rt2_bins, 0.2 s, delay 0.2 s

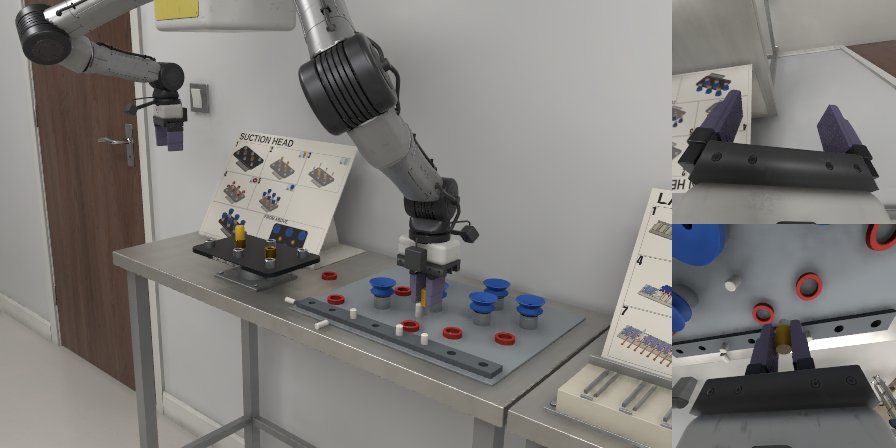R 202 -407 72, 0 0 -100, 30 -95 0, 19. L 24 475 231, 0 0 -100, 0 100 0, 94. Base. Camera -477 -1253 489, 49 83 -26, 86 -50 1

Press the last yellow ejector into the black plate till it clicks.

0 116 164 134 128 128 128 254 128 128 128 128 128 128 0 128 128 128
